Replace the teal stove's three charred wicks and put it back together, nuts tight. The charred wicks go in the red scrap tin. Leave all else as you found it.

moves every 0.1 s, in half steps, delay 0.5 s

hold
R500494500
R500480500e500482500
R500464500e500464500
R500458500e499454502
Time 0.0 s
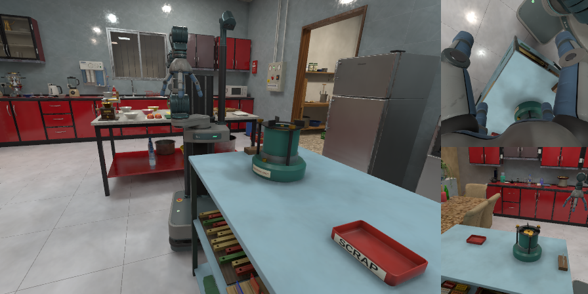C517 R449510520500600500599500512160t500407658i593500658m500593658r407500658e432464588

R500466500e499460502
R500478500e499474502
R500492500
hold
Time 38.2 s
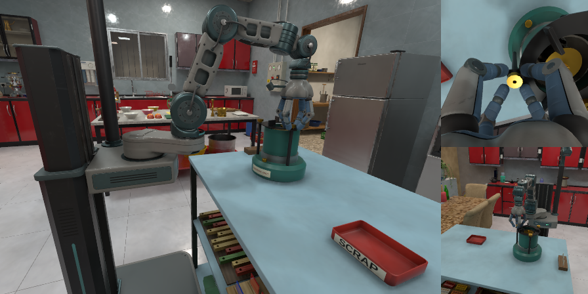C517 R564533444500600500585500552034t500473657i527500658m500527657r473500658e494457429

R500500500500614500500
R500498500500616500500
R500500500500616500500
R500500500500614500500
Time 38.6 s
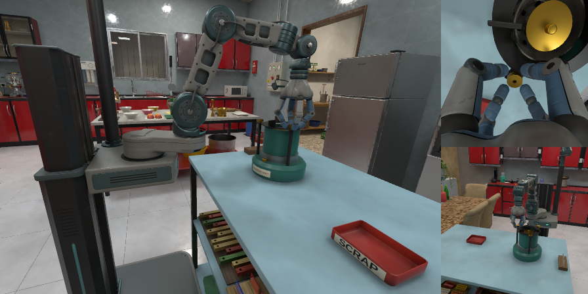C517 R564532444500600500596500472034t500473657i527500658m500527657r473500657e494457433

R500500500500614500500
R500500500500616500500e498500510
R500500500500616500500
R500500500500610500500
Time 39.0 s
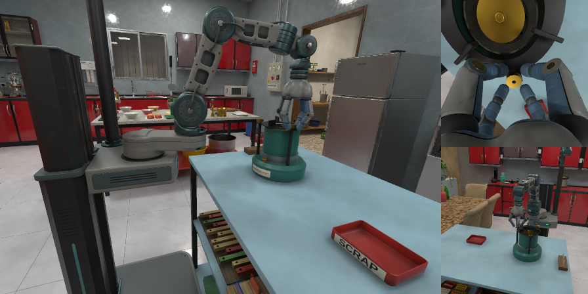C517 R564532444500600500544500410034t500473657i527500658m500527657r473500657e493456436

R499498502500600500500
R499498502498582499500t500505500i495500500m500496500r505500500
R501500498498558499500
R501500498500532500500t500505500i494500500m500496500r505500500
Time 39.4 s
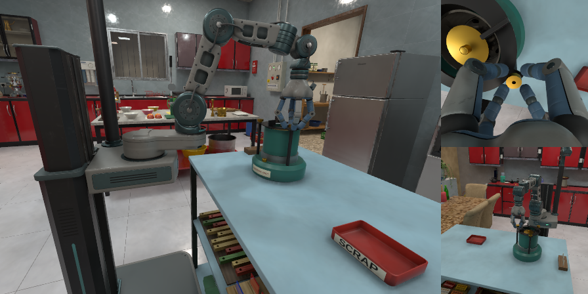C517 R564533444500600500464500407034t500473657i527500658m500527657r473500657e493457439

R500500500500512500500t500505500i494500500m500496500r505500500
Rt500505500i494500500m500496500r505500500
R500500500500500500500t500500499i497500500m500496501r500500499
Rt500505497i493500496m500494497r508500496
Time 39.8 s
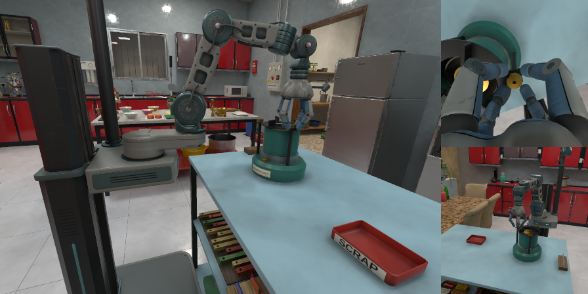C517 R564532444500600500414500449030t500476657i525500658m500525657r475500658e493457442

Rt500512494i481500490m500483491r519500490
R500500500500498500500t500519491i472500483m500474484r529500484
R499500502500484500500t500518491r528500484
R497498501500466500500t500516491i474500484m500476486r526500485
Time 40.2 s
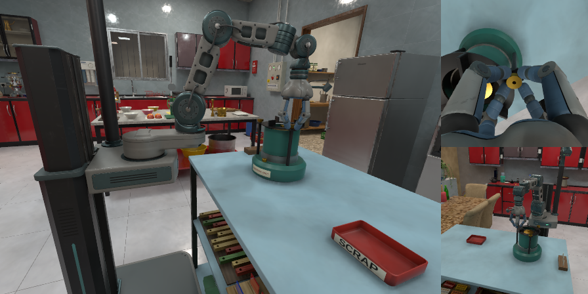C517 R564532444500600500410500457023t500480658i520500659m500522658r478500659e493457442

R497498501500440500500t500516492i475500485r525500486
R497498501500416500500t500515492i476500485m500477487
R497498501500398500500i476500486r524500486
R497498501500388500500m500478487r524500487
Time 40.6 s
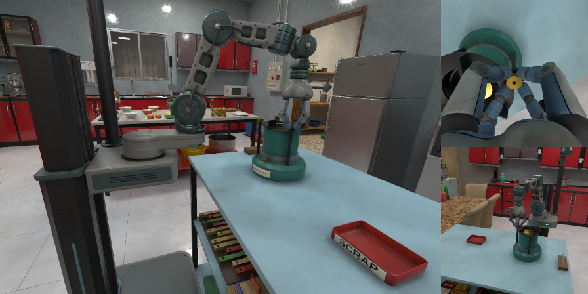C517 R564533444500600500410500456019t500481657i518500657m500520657r480500657e493457442

R497498501500384500500
R498498499499384502500
R498500499499384502500
R498500499500384500500e503500475
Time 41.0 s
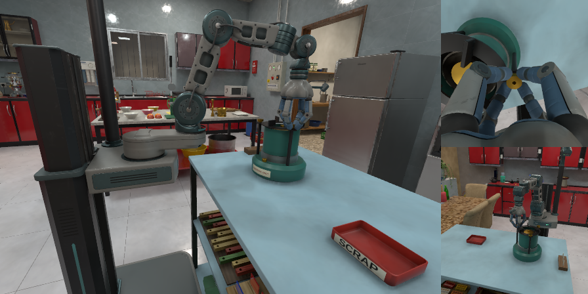C517 R564533444500600500440500420019t500481657i518500657m500520657r480500657e493456440

R498498499502384501500
R498498499502384501500
R498500499500386500500
R499500497500386500500
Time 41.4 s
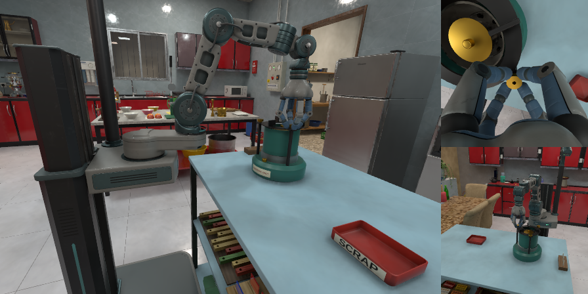C517 R564533444500600499518499402019t500481657i518500657m500520657r480500657e493456437

R499500497500384500500
R501500498500384500500
R501500498500386500500
R501500498500386500500
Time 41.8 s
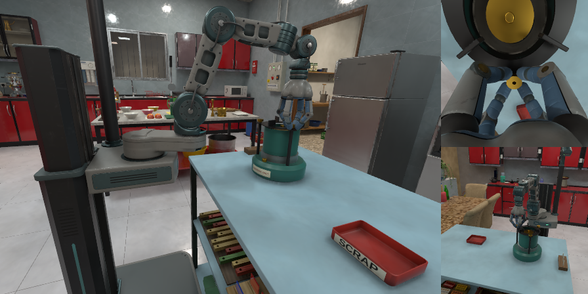C517 R564532444500600500585500447019t500481657i518500657m500520657r480500657e493457433

R501500498500384500500t500514493i477500486r523500487
R503500499500384500500
R503500499500384500500
R502500501500384500500
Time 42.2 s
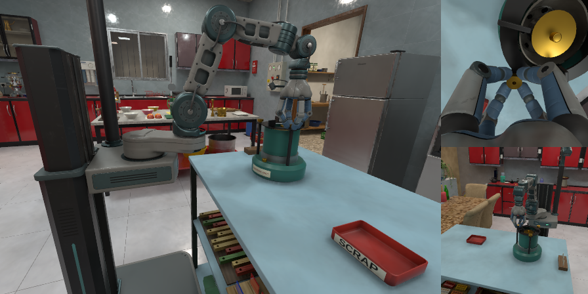C517 R564532444500600500596500527019t500481657i518500657m500520657r480500657e494457430

R502500501500386500500
R502500501500386500500
R502500501500384500500
R502500501501386498500
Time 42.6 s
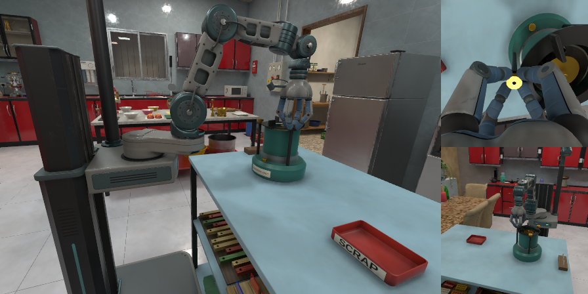C517 R564532444500600500546500589019t500481657i518500657m500520657r480500657e495458427

R502500501501394498500
R502500501500406500500t500511495i482500490m500483491r518500491
R501500503500430500500t500504498i494500497m500494497r506500497
R499500502500458500500t500499500i501500500m500501500r499500500
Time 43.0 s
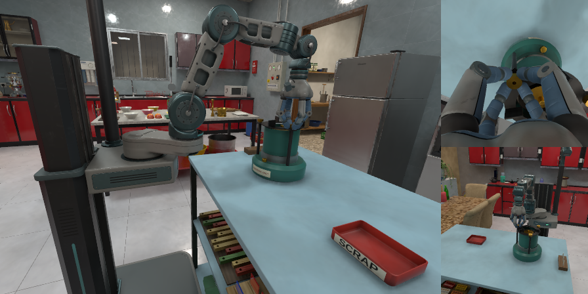C517 R564532444500600500466500594019t500481657i518500657m500520657r480500657e495458425

R499500502500492500500t500497500i503500500m500503500r497500500
R499500502500524500500t500495500i505500500m500505500r495500500
R500500500500558500500t500494500i507500500m500506500r494500500e501502498
R500500500500584500500m500503500r496500500
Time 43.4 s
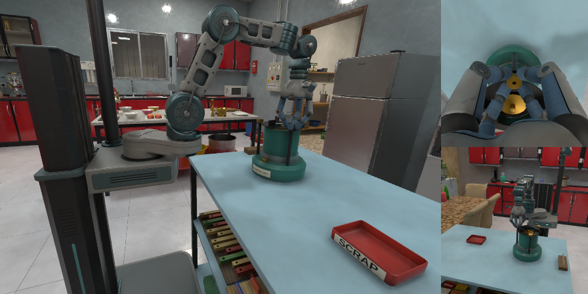C517 R564532444500600500413500549020t500481657i519500657m500520657r480500657e495459424

R501500498500602500500i503500500
R500500500500612500500
R500500500500616500500
R500500500500616500500
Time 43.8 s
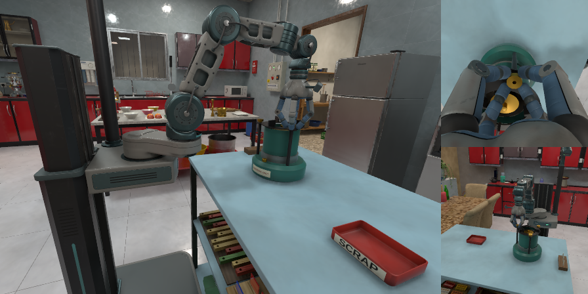C517 R564532444500600500413500549028t500477657i523500657m500524657r476500657e495459424

R500500500500614500500m500500501
R499500502500614500500
R500500500500614500500
R500500500500616500500
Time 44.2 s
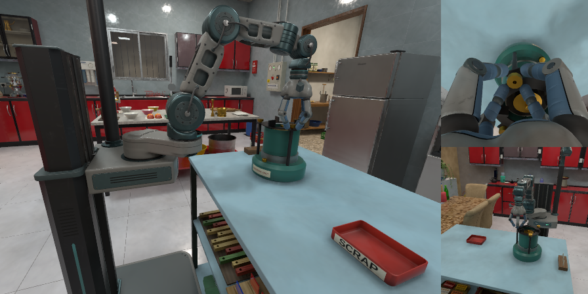C517 R564532444500600500469500595034t500473657i527500658m500527657r473500657e495458425

R500500500500616500500
R500500500500614500500
R500500500500614500500
R500500500500616500500
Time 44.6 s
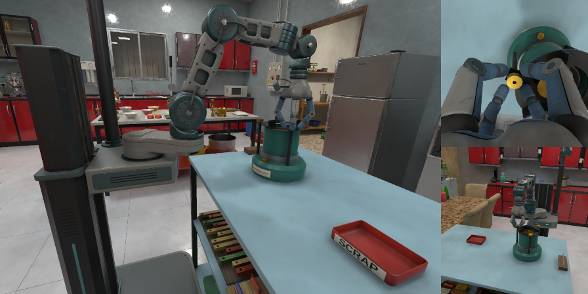C517 R564532444500600500549500587034t500473657i527500658m500527658r473500657e494458428

R500500500500616500500e499498508
R500500500500614500500
R501500498500614500500
R500500500500616500500
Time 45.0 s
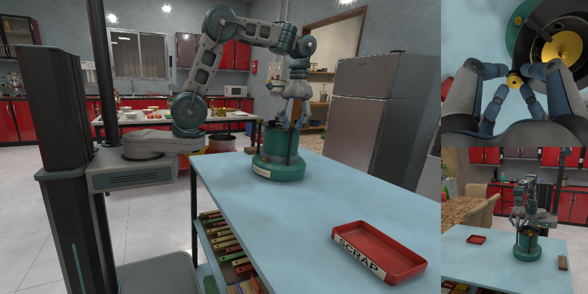C517 R564532444500600500597500524034t500473657i527500658m500527658r473500657e494457431

R499500502500616500500
R498498499500614500500
R500498500500614500500
R500500500498614499500
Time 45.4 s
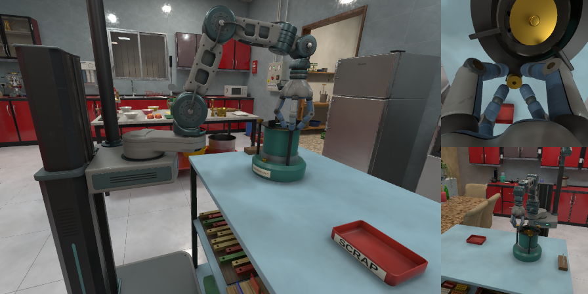C517 R564532444500600500583500444034t500473657i527500658m500527658r473500657e494457434

R500500500498606499500
R500500500500592500500t500504500i495500500m500494499r505500500
R500500500501568498500
R500502500500546500500t500504500i495500500m500494500
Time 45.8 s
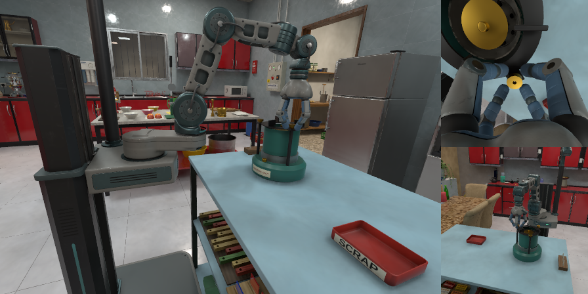C517 R564532444499600500515500401034t500473657i527500658m500527658r473500657e493456437

R500502500500522500500t500504500i495500500m500495500r505500500
Rt500504500i495500500m500496500r505500500
Rt500504500i495500500m500500499r505500500
Rt500502498i495500497m500494497r505500497
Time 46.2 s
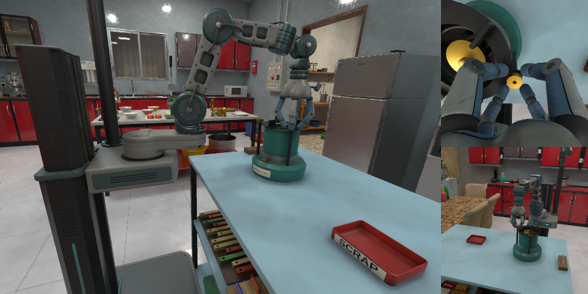C517 R564532444500600500447500415030t500475657i525500658m500524657r475500657e493457440

Rt500508495i486500492m500484492r513500492
R500500500500492500500t500513492i477500486m500476487r522500487
R500498500500478500500t500514493i476500487m500476487r523500487
R499498502500454500500i477500487r522500488
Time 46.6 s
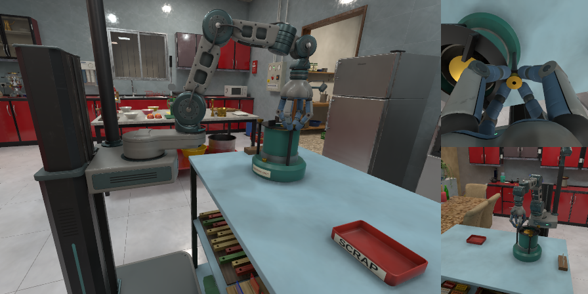C517 R564533444500600500435500424022t500479658i521500658m500520658r479500658e493457441

R499498502500428500500
R500498500500406500500e500500480
R500498500500394500500
R500498500500388500500
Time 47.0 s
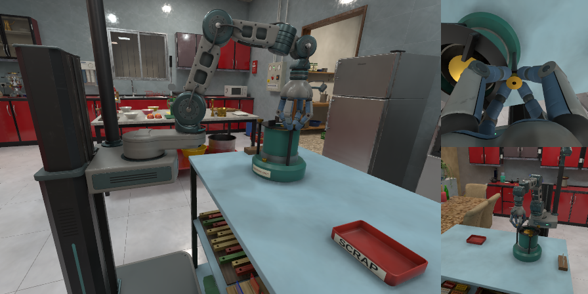C517 R564533444500600500438500421019t500480656i519500657m500519657r481500656e493457440

R500498500500384500500
R500498500502384501500
R500498500502384501500
R500498500500384500500
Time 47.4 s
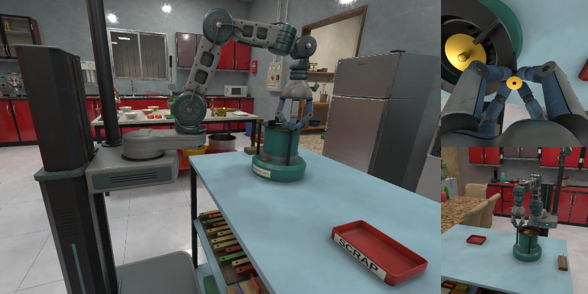C517 R564533444500600500488500401019t500480656i519500657m500519657r481500656e493457437

R500498500500386500500
R498498499500386500500
R498498499500384500500
R500498500500384500500
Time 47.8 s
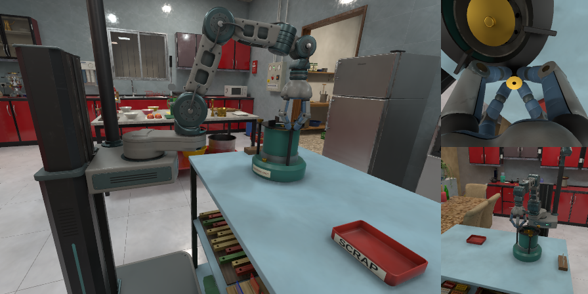C517 R564533444500600500565500424019t500480656i519500657m500519657r481500656e493457434

R500498500499386502500
R500500500499386502500
R500500500500384500500
R500498500500384500500
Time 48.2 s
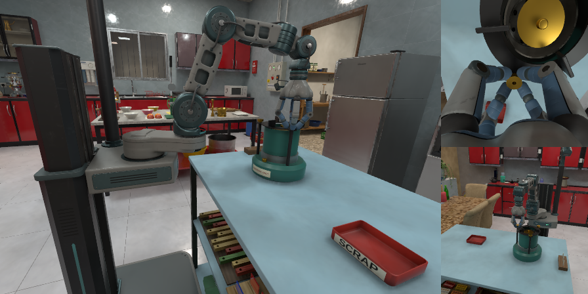C517 R564533444501600500600499496019t500481656i519500657m500519657r481500656e493457431

R500498500500384500500
R500500500500386500500e504506482
R498502499500386500500
R498500499500384500500
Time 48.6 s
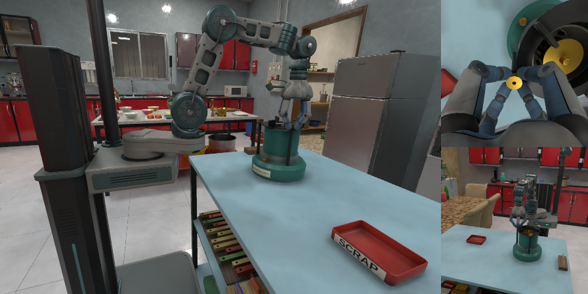C517 R564533444500600500571500571019t500480656i519500657m500519657r481500656e494457429

R500500500500384500500
R500500500500390500500
R500500500500400500500
R500500500500418500500
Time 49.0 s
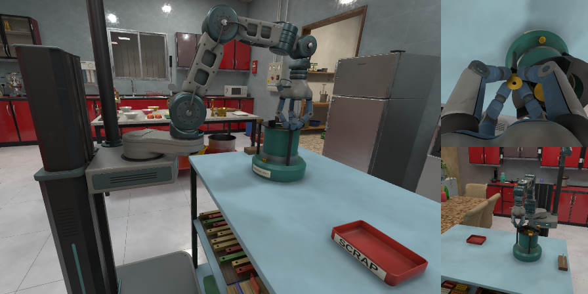C517 R564533444500600500496500600019t500481656i519500657m500519657r481500656e495458425

R500500500500442500500
R500498500500468500500
R500496500
R500494500500498500500
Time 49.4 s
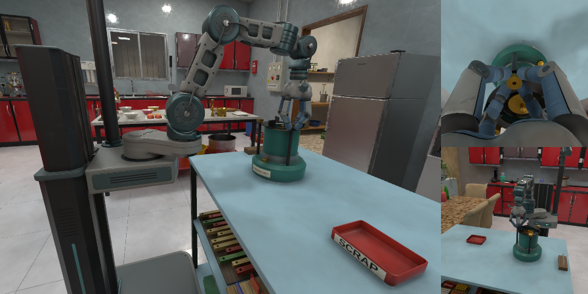C517 R564533444500600500425500567019t500480656i519500657m500519657r481500656e495459424

R500494500
R500496500
hold
R500498500
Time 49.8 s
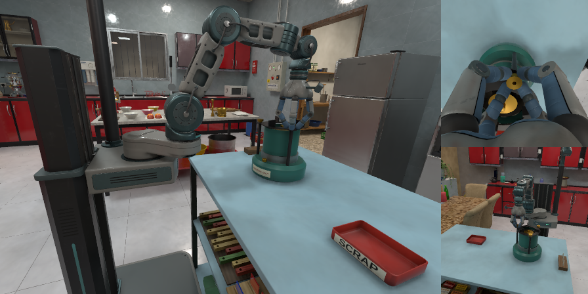C517 R564533444500600500406500535019t500481656i519500657m500519657r481500656e496459423

hold
hold
R500490500t500511495i479501488m500479488r520501489
R499476497500502500500t500509497i482501491m500482491r517501492
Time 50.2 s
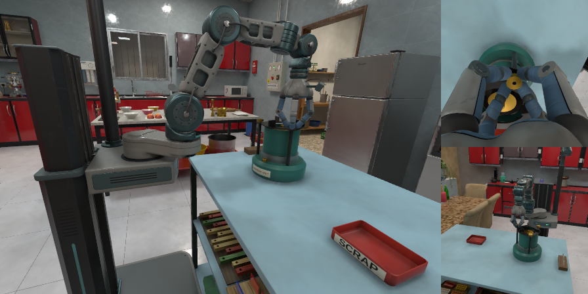C517 R564532444500600500406500535019t500481656i519500657m500519657r481500656e495459423

R500464489500510500500t500507497i485501492m500485492r514501493
R500460476500524500500t500506497i487501493m500486493r512501494
R501472454500548500500t500505497i488501494m500488494r511501494
R501490439500570500500t500505498i489501495m500489495r510501495
R501510430500590500500
R501526430500602500500t500504499i490501495m500490496r509501496
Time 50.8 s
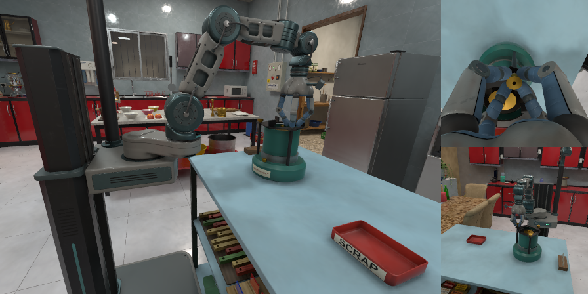C517 R564528444500600500407500537019t500480656i519500657m500519657r480500657e495459423

R500542436500606500500
R501554444499608502500
R502566452497608501500i491500496m500490496e509504484
R502576461498608499500
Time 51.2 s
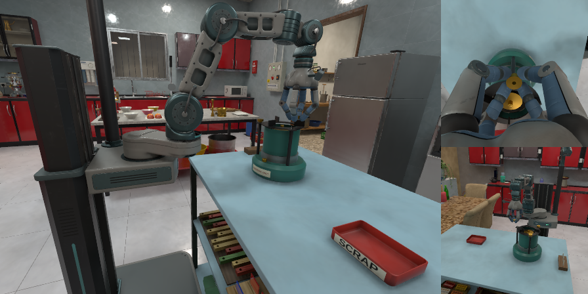C517 R564524434500600500428500569020t500480656i519500657m500519657r480500657e493458419

R500586467498608499500m500491496r508500497
R500594471500608500500
R499598478500606500500
R499600478501608498500
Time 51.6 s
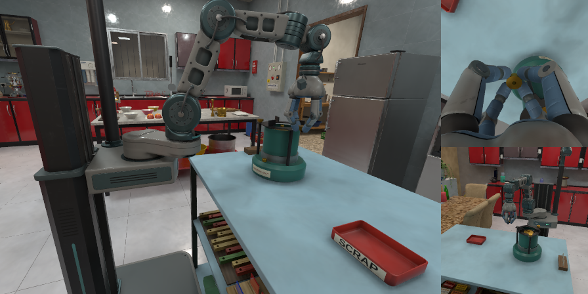C517 R565534421499600500496500600021t500479657i520500657m500519657r480500657e494458416

R499602478499608497500
R500600480498606499500
R499590482500594500500
R500576485500578500500
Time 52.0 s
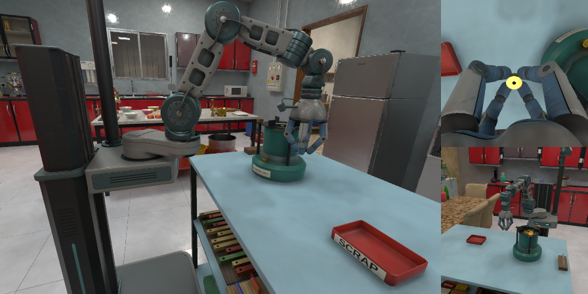C517 R565552415499600500567501574021t500479657i520500657m500519657r480500657e499460415

R500554491499548497500
R499534497499520497500
R500516500
hold
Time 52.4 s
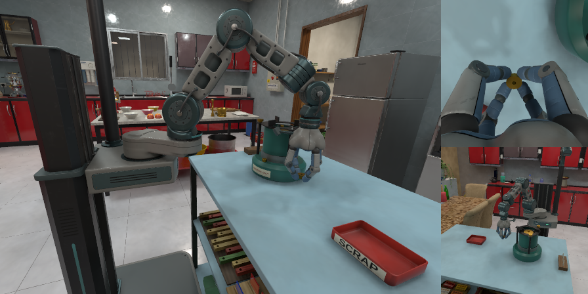C517 R565573410499600500600501508021t500479657i520500657m500519657r480500657e509466415

hold
hold
hold
hold
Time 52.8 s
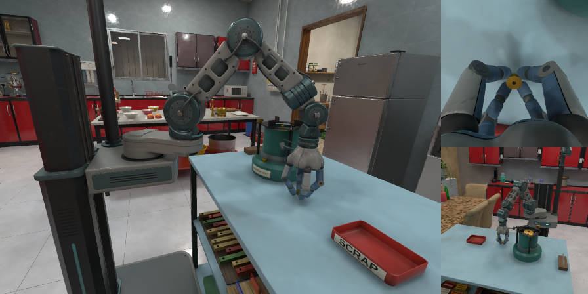C517 R565584409500600500598500478021t500479657i520500657m500519657r480500657e513469414

R500504500
R500510500
R501512498
R502512501t500503499i493500497m500493497r506500497
R500506500t500501500i498500499m500498499r502500499
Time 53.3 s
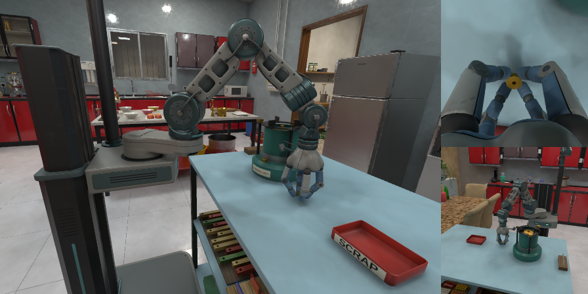C517 R565584409500600500598500479021t500479657i520500657m500519657r480500657e513469414

R500502500t500499500i501500500m500501500r499500500
Rt500497500i503500500m500503500r497500500
Rt500495500i505500500m500505500r495500500
Rt500493500i507500500m500509500r493500500
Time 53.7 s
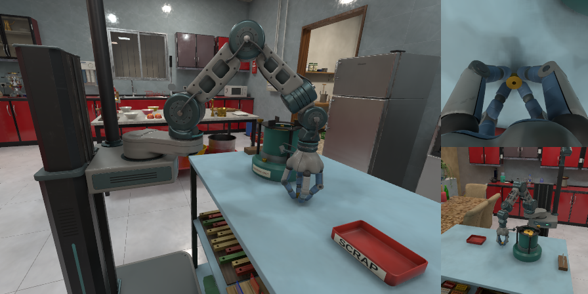C517 R565586408500600500598500479021t500479657i520500657m500519657r480500657e514470414

Rt500496500m500507500r495500500
Rt500498500m500504500
hold
hold
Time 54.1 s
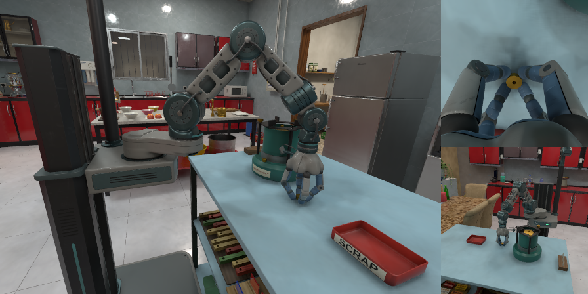C517 R565587408500600500598500479027t500476657i523500657m500522658r477500657e514470414

R500490500
R499476502
R499454502500502500500
R498434505500508500500
R493414515500522500500
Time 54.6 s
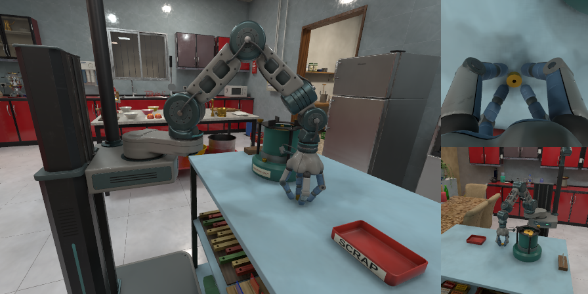C517 R565586408500600500598500479037t500472657i528500658m500529658r472500657e514470414

R489402526502536501500
R486398535501550503500
R484400541499560502500
R482402545499566502500
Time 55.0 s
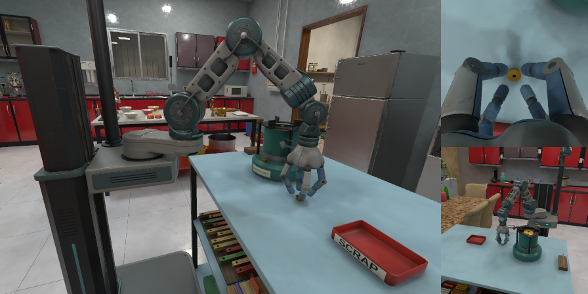C517 R565578409501600500597499476037t500472657i528500658m500529658r472500657e509466415

R481402548500568500500
R479406552500570500500
R478410558501570503500e456488530
R476420568501574503500e461490533
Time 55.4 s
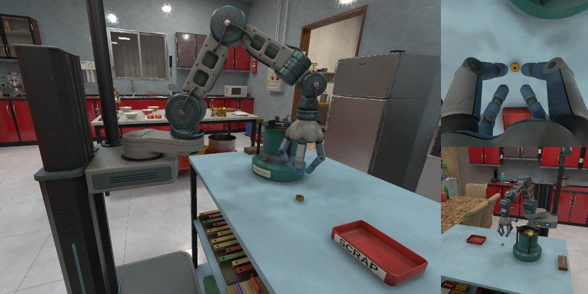C517 R562557415500600500584500446038t500472657i528500658m500529658r472500657e498459421

R475428576500576500500e465492539
R471440588500576500500
R468452595501576503500
R469466598501576503500
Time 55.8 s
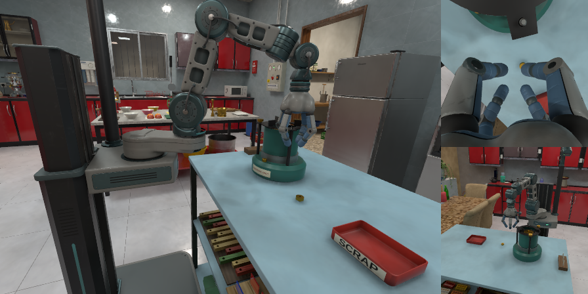C517 R558537426501600500549500413038t500472657i528500658m500529658r472500657e487455428

R470478601500574500500
R469490604500570500500
R469498602500566500500
R473502593500558500500
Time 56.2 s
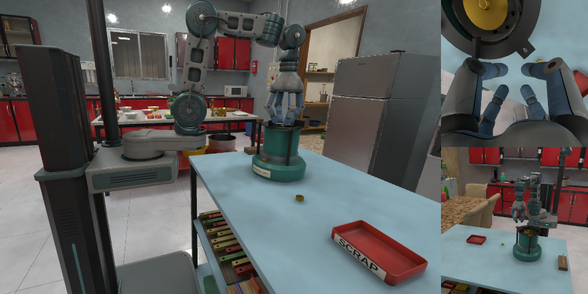C517 R551524444500600500496500400038t500472657i528500658m500529658r472500657e480453436

R476504577500548500500
R483502554502534501500
R491502531502520501500
R498500514500510500500
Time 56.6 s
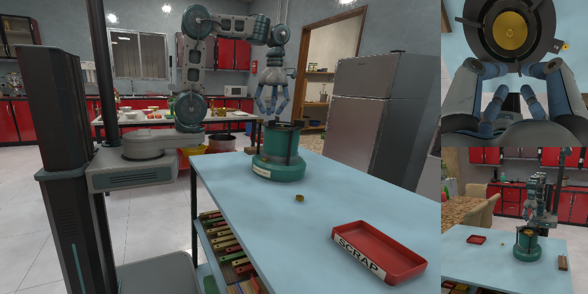C517 R545522465500600500448500415038t500472657i528500658m500529658r472500657e475453447

R500500504
hold
hold
hold
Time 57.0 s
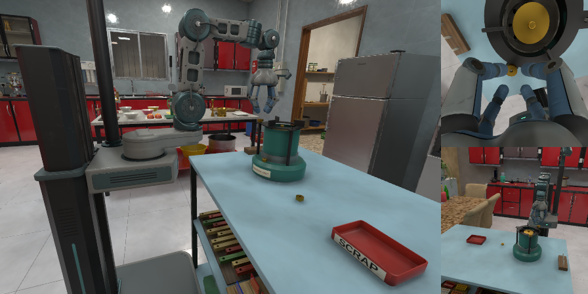C517 R541522477500600500428500431038t500472657i528500658m500529658r472500657e473453453

R500510500
R498522499
R498536499
R498544499
R498538499
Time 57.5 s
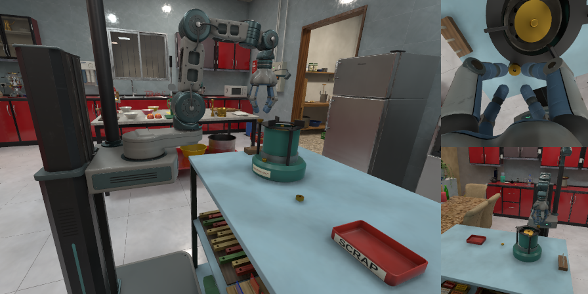C517 R541522478500600500426500432038t500472657i528500658m500529658r472500657e473453453

R500526500
R500512500
hold
hold
